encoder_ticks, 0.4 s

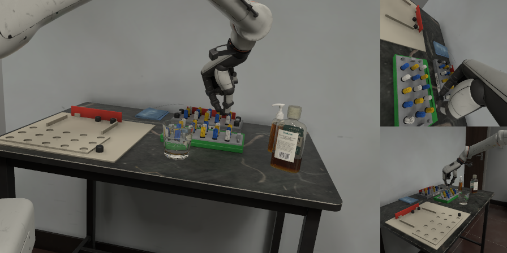R joints 49 55 51 22 60 -110, 682 -543 856, 11 -27 -96, 93 36 0, 4, tips 20 48 176, 22 84 178, 9 62 97, -14 58 87, -30 57 78. Torso joints 428. Base. Camera -288 -203 1078, 93 -24 -27, -22 -97 9
2600,2676,2626,2303,2730,793,4,20,48,176,22,84,178,9,62,97,-14,58,87,-30,57,78,428,0,0,2048

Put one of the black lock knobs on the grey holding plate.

2640,2748,2544,2291,2739,795,0,20,52,175,23,81,177,9,62,97,-15,58,86,-29,56,79,428,0,0,2048
